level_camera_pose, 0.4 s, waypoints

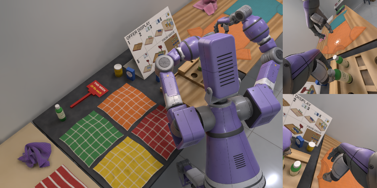R 455 1043 1340, 0 100 0, -55 0 83, 48, tips 15 15 125, 24 78 126, 6 78 125, -10 40 66. L 338 1095 1219, -19 98 7, -28 2 -96, 9, tips 15 -29 125, 15 -62 126, 6 -45 65, -10 -42 57. Base. Camera 1256, -2 77 64, 100 3 0
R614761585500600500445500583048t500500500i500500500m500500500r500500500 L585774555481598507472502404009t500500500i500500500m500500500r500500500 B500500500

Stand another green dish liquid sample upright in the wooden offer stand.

Rt500501500r500500499 L584775555482598507472502404000t501493498i501508498
